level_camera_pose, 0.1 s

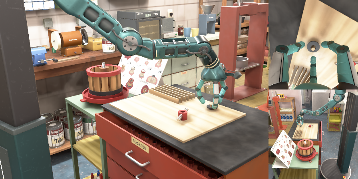R 295 440 1131, 0 100 0, -88 0 -48, 56, tips 0 -36 152, 31 18 153, -31 18 153. Base. Camera 481, -1 32 95, 100 4 0
R574610533500600500412500452056t500500500i500500500m500500500 B500500500

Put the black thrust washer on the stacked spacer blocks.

R574613533500600500412500452056
